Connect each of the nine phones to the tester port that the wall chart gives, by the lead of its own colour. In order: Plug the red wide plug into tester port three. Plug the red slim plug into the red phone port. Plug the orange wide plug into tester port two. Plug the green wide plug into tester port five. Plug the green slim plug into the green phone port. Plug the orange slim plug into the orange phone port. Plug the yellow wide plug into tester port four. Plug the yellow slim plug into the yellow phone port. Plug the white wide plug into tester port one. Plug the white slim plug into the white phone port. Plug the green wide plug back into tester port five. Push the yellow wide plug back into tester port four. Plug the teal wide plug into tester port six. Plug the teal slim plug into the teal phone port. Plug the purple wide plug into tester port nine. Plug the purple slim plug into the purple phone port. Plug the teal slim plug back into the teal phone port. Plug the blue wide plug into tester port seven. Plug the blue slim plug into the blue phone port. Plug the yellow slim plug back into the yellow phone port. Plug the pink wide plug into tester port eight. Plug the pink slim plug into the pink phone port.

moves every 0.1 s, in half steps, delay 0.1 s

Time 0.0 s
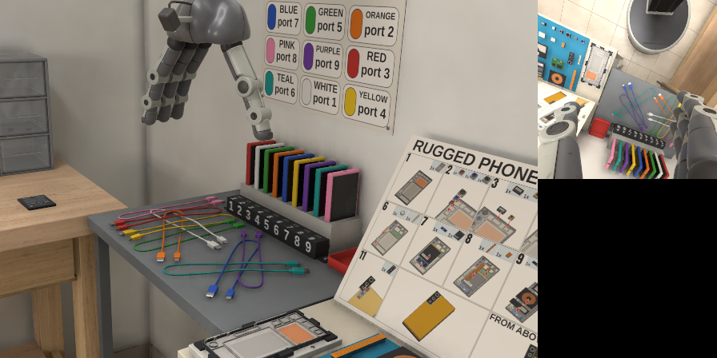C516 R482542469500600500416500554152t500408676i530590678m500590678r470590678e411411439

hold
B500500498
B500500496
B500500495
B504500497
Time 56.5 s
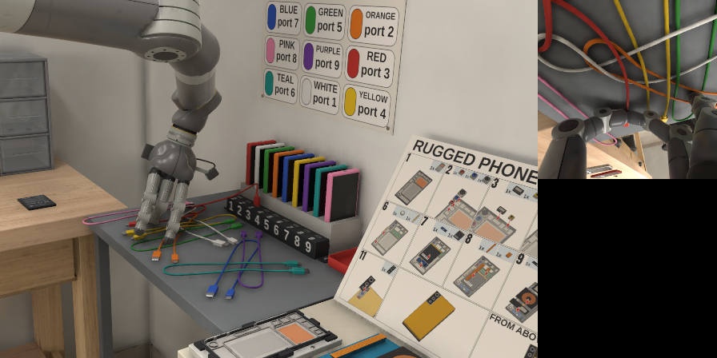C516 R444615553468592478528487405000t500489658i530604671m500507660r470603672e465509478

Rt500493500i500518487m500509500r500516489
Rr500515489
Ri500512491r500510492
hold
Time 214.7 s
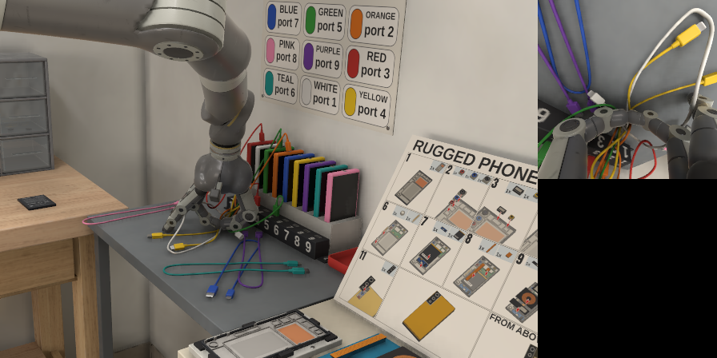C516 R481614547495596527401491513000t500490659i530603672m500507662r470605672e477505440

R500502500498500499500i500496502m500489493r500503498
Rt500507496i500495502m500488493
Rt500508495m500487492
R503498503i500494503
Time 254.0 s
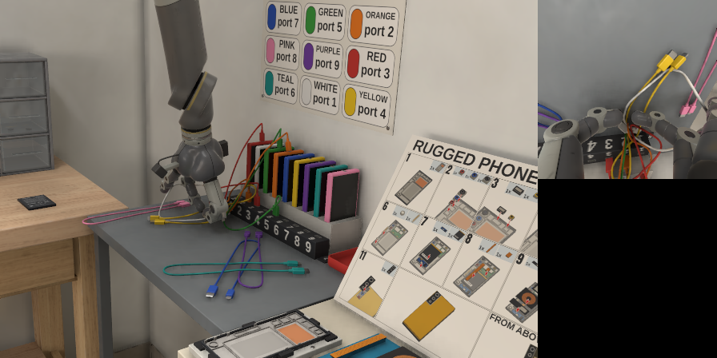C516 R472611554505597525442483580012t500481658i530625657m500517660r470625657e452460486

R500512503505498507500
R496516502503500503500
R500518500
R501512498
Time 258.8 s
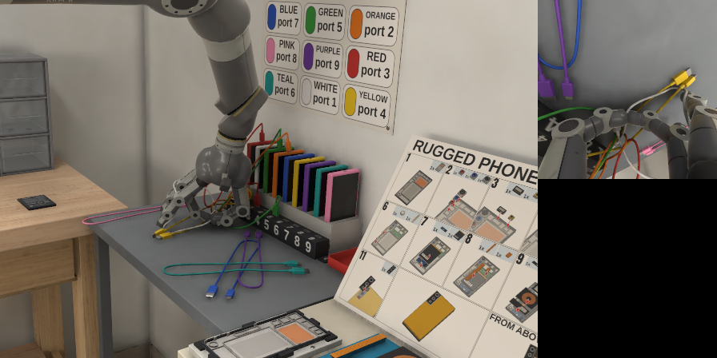C516 R475613552477596515403478489000t500489658i530595676m500507660r470595677e473492462

R503500497498468499500
R503500500500474497500
R501500498500482500500
R501500498500488500500
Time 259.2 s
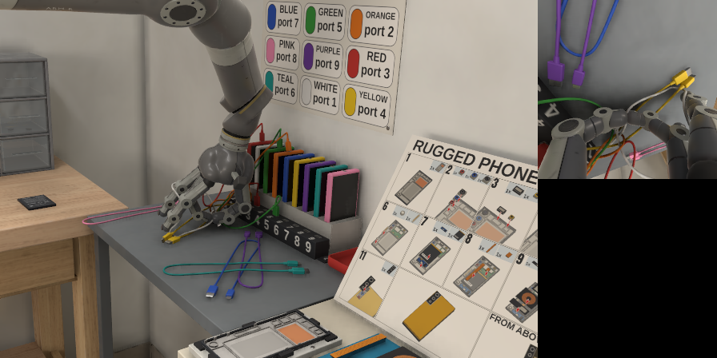C516 R476613552475596509408479467000t500489658i530595676m500507660r470595677e472495463

hold
hold
hold
hold
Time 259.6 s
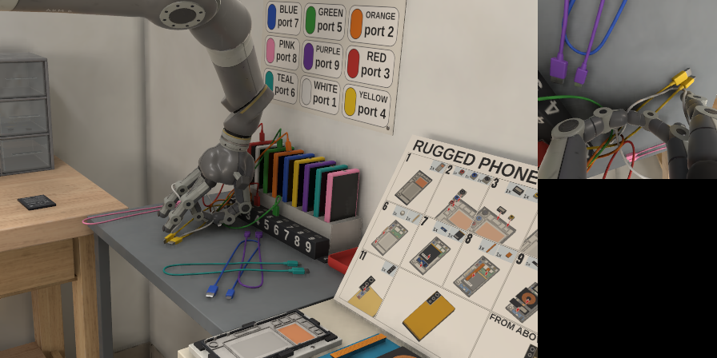C516 R476613551475596508409479464000t500489658i530595676m500507660r470595677e472496464

hold
hold
hold
hold
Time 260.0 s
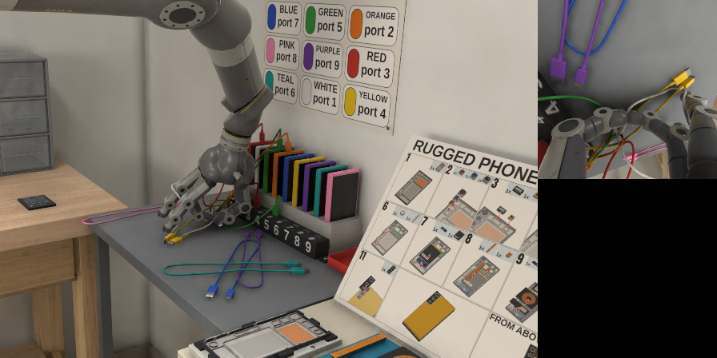C516 R476613551475596508409479464000t500489658i530595676m500507660r470595677e472496464

R492500506500496500500
R483500514500490500500
R479500519500488500500
R479502519500488500500
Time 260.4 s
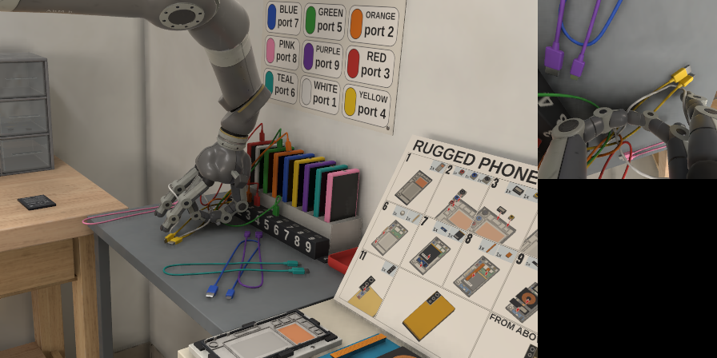C516 R473613553474596507411479460000t500489658i530595676m500507660r470595677e471496465

R480502517500488500500t500507496m500488493
R480502517500490500500t500505497i500499500m500492495r500499500
R480502517500490500500t500504498m500493497
R481502516500490500500
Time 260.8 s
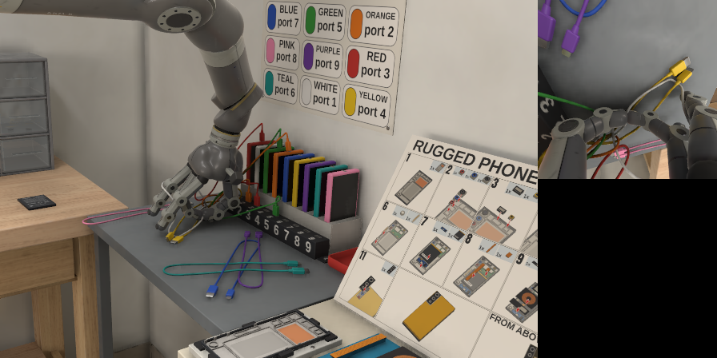C516 R469614557474596505415479452000t500489658i530594677m500507660r470594677e470497470

R488500511500494500500m500493496
Rr500501500
Rt500505497i500501500m500492495
Rm500493496
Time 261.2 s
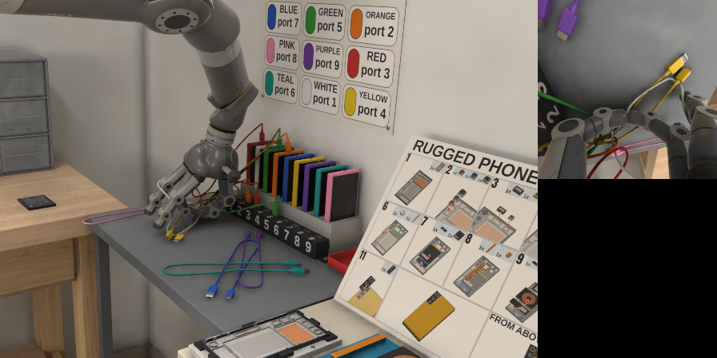C516 R467614559473596504416479449000t500489658i530594677m500507660r470594677e469498472

hold
hold
hold
hold
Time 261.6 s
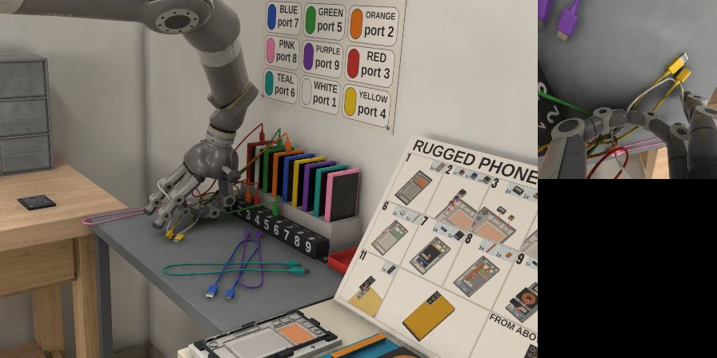C516 R467614559473596504416479449000t500489658i530595676m500507660r470595677e469498472

hold
hold
hold
hold
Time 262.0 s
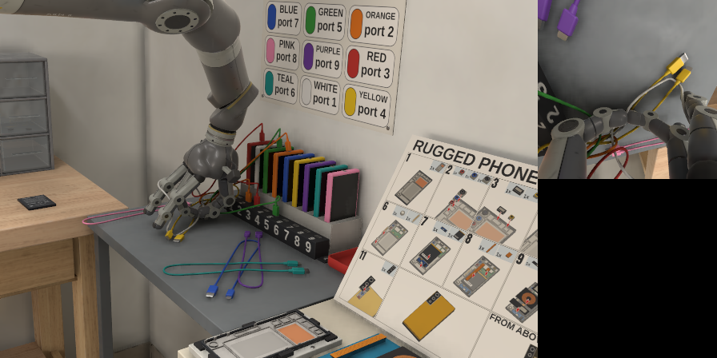C516 R467614559473596504416479449000t500489658i530595676m500507660r470595677e469498472

hold
hold
hold
hold
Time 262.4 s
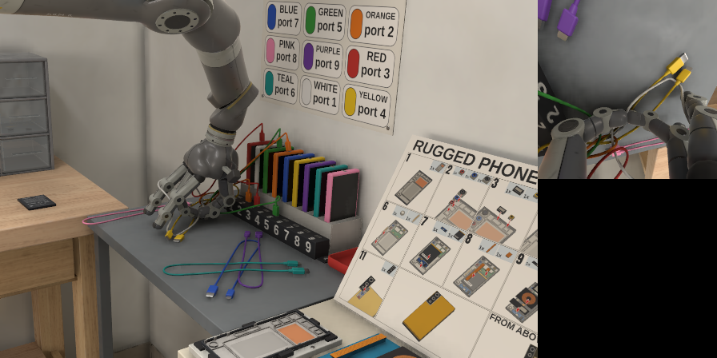C516 R467614559473596504416479449000t500489658i530595676m500507660r470595677e469498472

hold
hold
hold
hold
